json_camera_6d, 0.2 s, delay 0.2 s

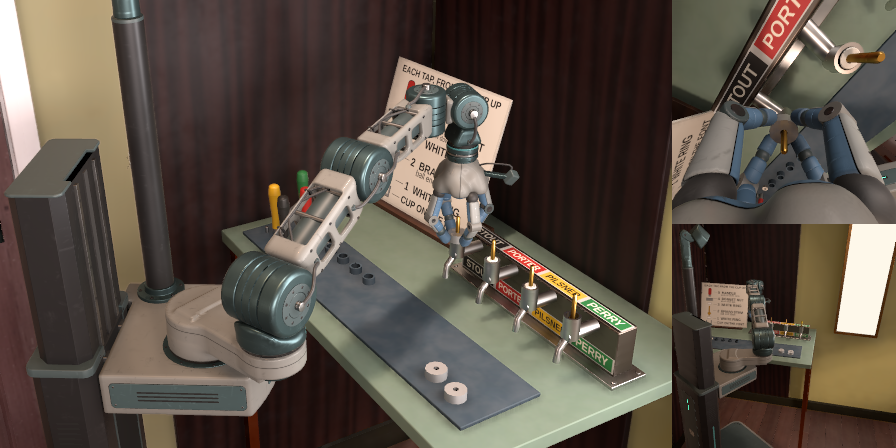R 238 16 1854, 2 88 47, -93 19 -32, 33, tips 0 -25 156, 25 0 157, 0 26 157, -26 0 157. Base. Camera 1011, -2 -89 -46
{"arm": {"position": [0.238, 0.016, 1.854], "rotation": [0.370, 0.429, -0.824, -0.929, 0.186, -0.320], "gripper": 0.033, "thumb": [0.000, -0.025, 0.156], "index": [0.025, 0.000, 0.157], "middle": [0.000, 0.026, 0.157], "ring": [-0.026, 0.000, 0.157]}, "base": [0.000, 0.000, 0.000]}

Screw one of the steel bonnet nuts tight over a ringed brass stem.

{"arm": {"position": [0.238, 0.015, 1.856], "rotation": [0.377, 0.425, -0.823, -0.926, 0.192, -0.326], "gripper": 0.039, "thumb": [0.000, -0.029, 0.156], "index": [0.029, 0.000, 0.157], "middle": [0.000, 0.030, 0.157], "ring": [-0.031, 0.000, 0.157]}, "base": [0.000, 0.000, 0.000]}
